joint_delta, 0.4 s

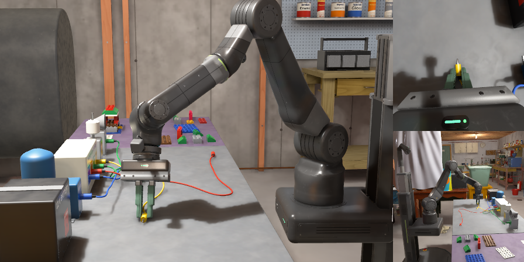R joints -34 43 75 23 51 -66, 546 337 777, 2 38 -93, 100 -5 0, 13. Torso joints 289. Base. Camera 421 1417 1189, 0 -98 -20, -100 0 -1

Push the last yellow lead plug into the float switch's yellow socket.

R520448508476525573487 B500500500
